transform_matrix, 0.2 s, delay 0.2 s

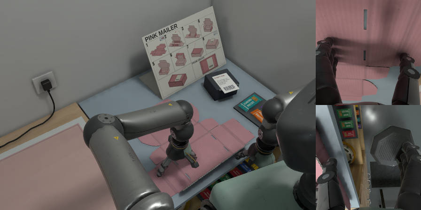R 353 -211 54, 1 0 -100, -96 -28 -1, 126, tips 0 -76 145, 23 74 147, 0 74 147, -23 74 147. L 498 33 18, 8 1 -100, -26 97 -1, 126, tips 0 76 145, 23 -74 147, 0 -74 146, -23 -74 147. Base. Camera -78 323 1059, 63 -24 -74, -35 -94 0
right matrix: 0.282 -0.959 0.012 0.353 -0.959 -0.282 -0.002 -0.211 0.006 -0.011 -1.000 0.054; gripper: 0.126; thumb: 0.000 -0.076 0.145; index: 0.023 0.074 0.147; middle: 0.000 0.074 0.147; ring: -0.023 0.074 0.147
left matrix: -0.963 -0.257 0.077 0.498 -0.257 0.966 0.010 0.033 -0.077 -0.010 -0.997 0.018; gripper: 0.126; thumb: 0.000 0.076 0.145; index: 0.023 -0.074 0.147; middle: 0.000 -0.074 0.146; ring: -0.023 -0.074 0.147
base: 0.000 0.000 0.000

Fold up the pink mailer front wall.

right matrix: 0.290 -0.957 0.003 0.375 -0.957 -0.290 0.000 -0.253 0.000 -0.003 -1.000 0.035; thumb: 0.000 -0.076 0.144
left matrix: -0.962 -0.261 0.075 0.496 -0.256 0.964 0.075 0.035 -0.092 0.053 -0.994 0.004; gripper: 0.117; thumb: 0.000 0.072 0.146; index: 0.023 -0.057 0.152
